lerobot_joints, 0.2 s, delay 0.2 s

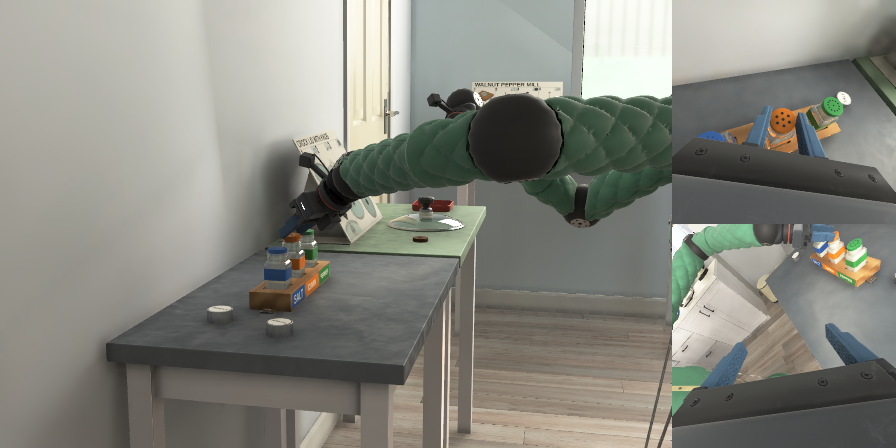R joints 49 39 -36 120 -76 73 -4, 650 -46 1006, -9 87 -49, 91 -13 -39, 110. L joints 95 64 -106 112 -133 35 52, 860 319 886, 76 -28 -59, -35 -94 0, 34. Torso joints 544. Camera 112 1831 1188, 39 -90 -17, -92 -40 -1
{"right_j1.pos": 49.4, "right_j2.pos": 39.2, "right_j3.pos": -35.7, "right_j4.pos": 119.5, "right_j5.pos": -75.6, "right_j6.pos": 72.7, "right_j7.pos": -4.2, "right_grip.pos": 100, "left_j1.pos": 95.4, "left_j2.pos": 64.3, "left_j3.pos": -105.5, "left_j4.pos": 112.3, "left_j5.pos": -133.1, "left_j6.pos": 35.3, "left_j7.pos": 52.2, "left_grip.pos": 31, "t1.pos": 543.9}

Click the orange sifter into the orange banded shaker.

{"right_j1.pos": 48.8, "right_j2.pos": 39.3, "right_j3.pos": -35.8, "right_j4.pos": 119.5, "right_j5.pos": -75.9, "right_j6.pos": 72.4, "right_j7.pos": -4.8, "right_grip.pos": 100, "left_j1.pos": 93.4, "left_j2.pos": 64.0, "left_j3.pos": -105.5, "left_j4.pos": 111.9, "left_j5.pos": -135.8, "left_j6.pos": 34.4, "left_j7.pos": 53.8, "left_grip.pos": 22, "t1.pos": 551.7}
